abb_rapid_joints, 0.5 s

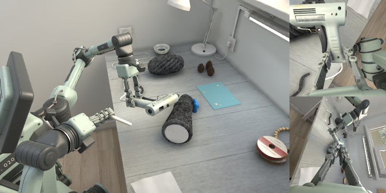R joints 83 6 -44 112 -88 68 -47, 338 220 281, -13 91 -40, 52 41 75, 9. L joints 79 120 -43 122 -56 99 13, 281 440 152, 28 -18 -94, -3 -98 18, 36. Torso joints 172. Camera 687 -90 718, -43 64 -64, 84 53 -4
T_ROB_R: MoveAbsJ [82.5,5.8,-44.3,112.4,-88.1,68.4,-47.2], vmax, fine, tool0;
T_ROB_R: g_MoveTo 9.1;
T_ROB_L: MoveAbsJ [79.3,120.4,-42.6,122.5,-55.5,99.5,13.2], vmax, fine, tool0;
T_ROB_L: g_MoveTo 35.7;
Set_torso [171.7];

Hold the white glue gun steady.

T_ROB_R: MoveAbsJ [81.1,2.1,-43.8,110.1,-84.5,69.1,-78.3], vmax, fine, tool0;
T_ROB_R: g_MoveTo 0.0;
T_ROB_L: MoveAbsJ [83.7,118.5,-41.9,118.1,-50.2,99.9,4.3], vmax, fine, tool0;
T_ROB_L: g_MoveTo 0.0;
